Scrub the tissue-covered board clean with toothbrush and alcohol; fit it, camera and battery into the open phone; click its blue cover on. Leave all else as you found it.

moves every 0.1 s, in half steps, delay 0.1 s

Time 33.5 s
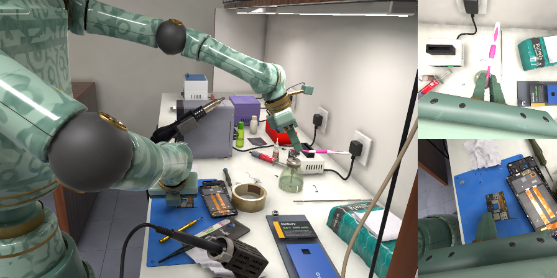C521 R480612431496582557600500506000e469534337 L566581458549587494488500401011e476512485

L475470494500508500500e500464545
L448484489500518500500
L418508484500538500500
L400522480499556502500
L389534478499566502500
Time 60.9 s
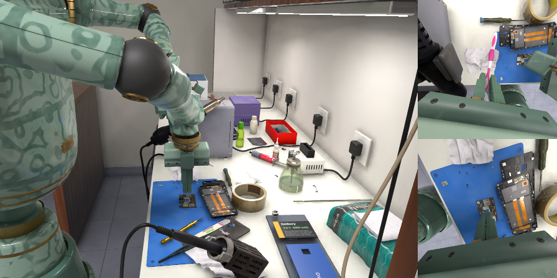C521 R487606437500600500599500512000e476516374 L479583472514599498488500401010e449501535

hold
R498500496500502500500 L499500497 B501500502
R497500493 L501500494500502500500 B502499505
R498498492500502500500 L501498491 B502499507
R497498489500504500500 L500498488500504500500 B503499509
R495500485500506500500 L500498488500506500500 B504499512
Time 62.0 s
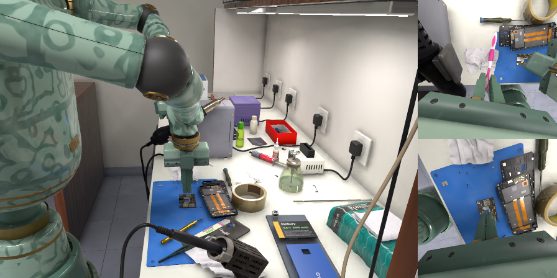C521 R487606437500600501599500512000e484515374 L479583472514599498488500401010e448501535

R493500474500508500500 L500498477500508500500 B507498522
R491500473499510502500 L501498475500510500500 B507498522
R489500472499510502500 L501500475500510500500 B508497523
R491498473500510500500 L501500475500508500500 B508497523
R491500473500508500500 L501498475500508500500 B508497523
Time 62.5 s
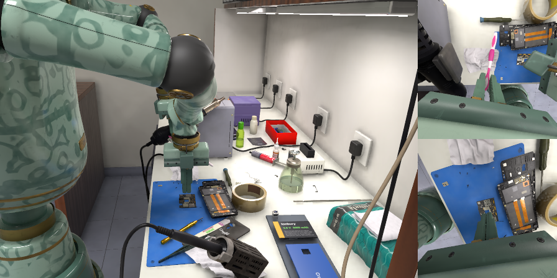C521 R487606437500600500599500512000e493514374 L479583472514599498488500401010e447502535

R491500473498508499500 L501498475498510499500 B508498523
R490500475498508499500 L500498477498510499500 B507498523
R492500476500510500500 L502500478500508500500 B507498522
R492500476500508500500 L502498478500508500500 B507498521
R492500476500508500500 L502498478500508500500 B506498519
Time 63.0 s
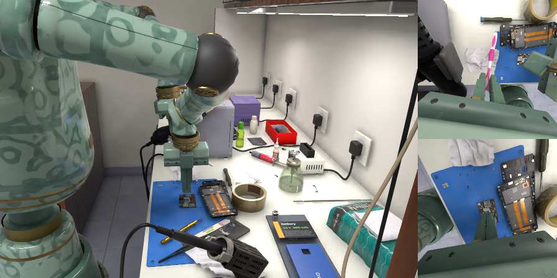C521 R487606437500600500599499512000e502514377 L478583472514599498488500401010e445502535

R492500479500506500500 L502500482500506500500 B506498518
R493498481500506500500 L501500484500506500500 B506498516
R493498484500506500500 L501498484500506500500 B505498514
R497500486500504500500 L501498487500504500500 B504498512
R496500488500504500500 L499498490500504500500 B503499510
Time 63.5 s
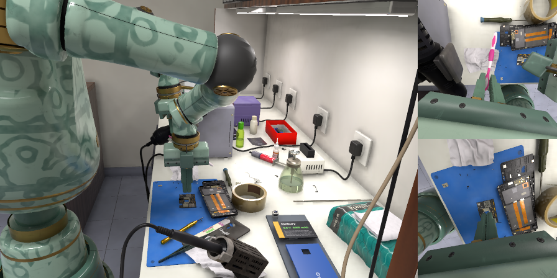C521 R487606437500600500599500512000e509514379 L479583472514599498488500401010e444503534

R495500492 L500500493 B502499507
R496500495 L499500494 B501500505
hold
hold
hold
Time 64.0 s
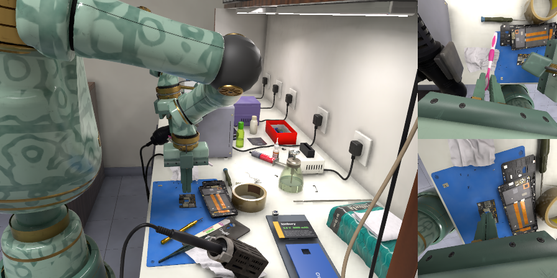C521 R487607437500600500599500513000e511514380 L478583472514599498489500401010e443503534

hold
R499504497500500500540
R500510496500500500540
R500512496500502500535
R500512496
R500512496
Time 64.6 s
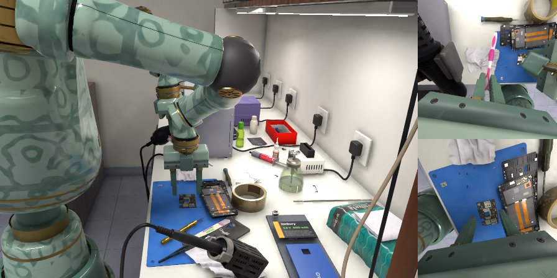C521 R487608437500600500599500512052e511515380 L478583472514599498489500401010e443503534

R500512496
R501512498
R501512498
R500512500
R500512500
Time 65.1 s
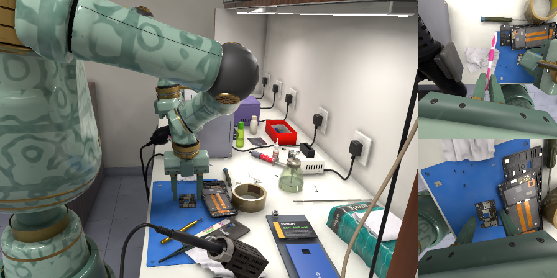C521 R487612436500600500599500512052e510517379 L478583472514599498489500401010e443503534

hold
hold
R498500499
hold
R498500499500500500485
hold
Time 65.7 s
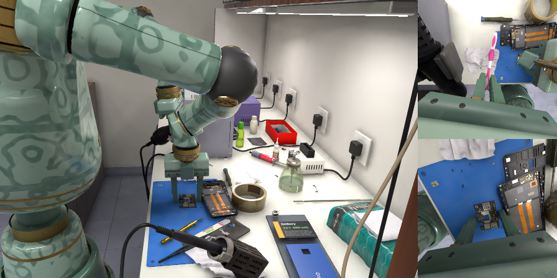C521 R487613436500600500599500512050e510519379 L478583472514599498489500401010e443503534

hold
hold
R500498500
R500490500
R500482500500502500500
R504478505500510500500
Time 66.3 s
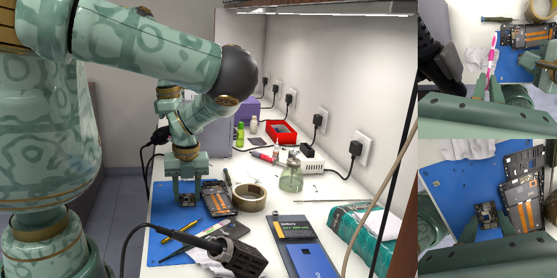C521 R487612436500600500599500512043e510518379 L478583472514599498489500401010e443503534

R509480508500524500500
R518478513500548500500
R523476519502568501500
R527478521502578501500
R528482522500582500500
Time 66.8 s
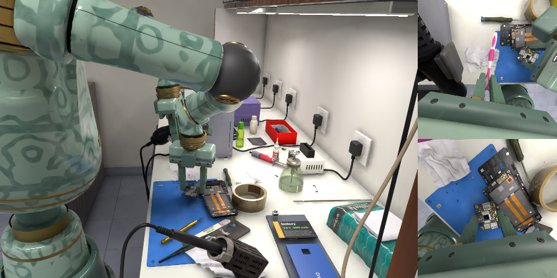C521 R492606440500600500596500470043e510517378 L478583472514599498489500401010e443503534

R532486525501582498500
R532490525501582498500
R532500525501582498500
R530508524503576499500
R523512517503556499500
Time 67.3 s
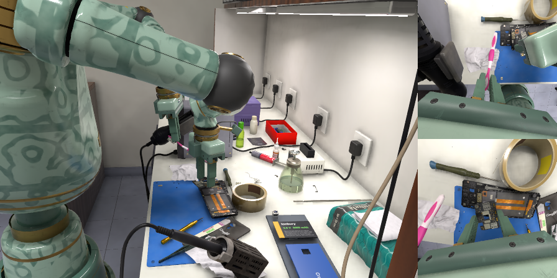C521 R500605446500600500547500412043e509521380 L478583472514599498489500401010e443503534

R514514511500532500500
R506510506500514500500
hold
hold
R504506498504500490500
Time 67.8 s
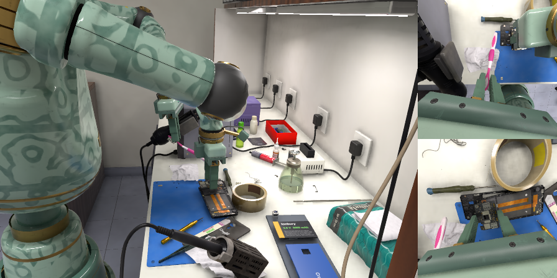C521 R503607448500600500527500404043e507525381 L478583472514599498489500401010e443503534

R507516500503500483500
R506518499503500488500
R501512498
R498506499
hold
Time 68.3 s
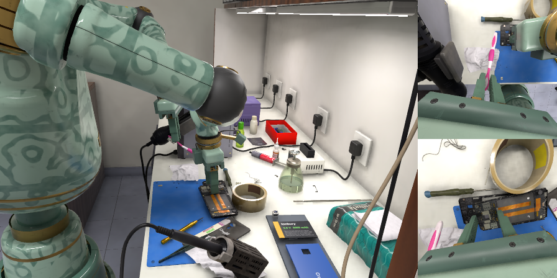C521 R504611448508600503526500404043e506527381 L478583472514599498489500401010e443503534

R497500501498500503500
R497500501497500508500
hold
hold
hold
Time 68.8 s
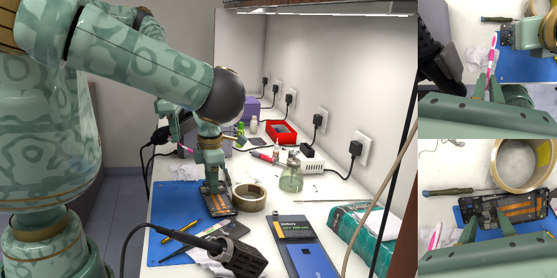C521 R504611448504600501526500404043e506527381 L478583472514599498489500401010e443503534

R498500499500500500510
R498500499500500500507
hold
hold
R500496500
R501490498
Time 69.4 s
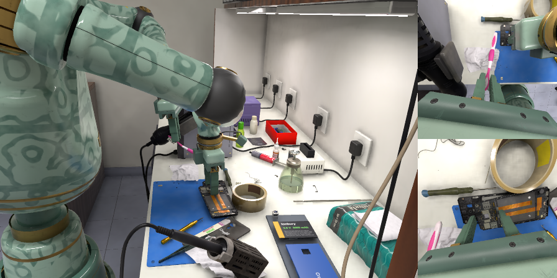C521 R504611448504600501527500404050e506527381 L478583472514599498489500401010e443503534

R501488498
hold
hold
hold
R505480489500490500500
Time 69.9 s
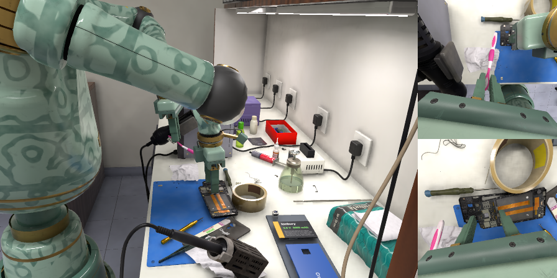C521 R504609448504600501527500404050e506526381 L478583472514599498489500401010e443503534

R512458477499476502500
R532448461497454501500
R552448450497434501500
R568456444496424502500
R577468442496420502500 L499500497
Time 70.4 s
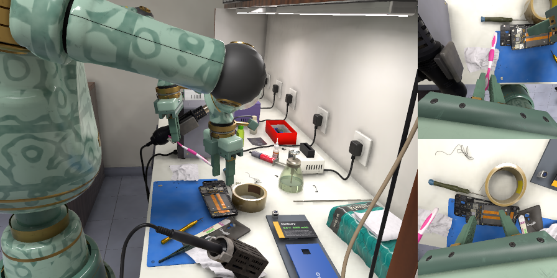C521 R511599441504600502556499417050e512517373 L478583472514599498489500401010e443503534

R581480442496420502500 L503506488498506499500
R583492443496420502500 L509512475497516498500
R583508446497420501500 L515520460493540496500
R577522449497424501500 L517526450490564494500
R559530459497444501500 L518528445487574494500
